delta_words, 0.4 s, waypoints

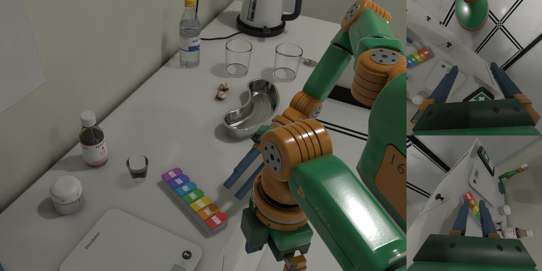R 82 624 549, -65 45 -61, -69 -69 22, 23. L 98 502 292, 0 100 0, 32 0 -95, 80. Camera 699, 2 66 75, 100 -3 0

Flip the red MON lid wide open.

R left 8 down 19 away 2 tipnear 3 cw 3 tipleft 1 L left 3 down 1 tipaway 0
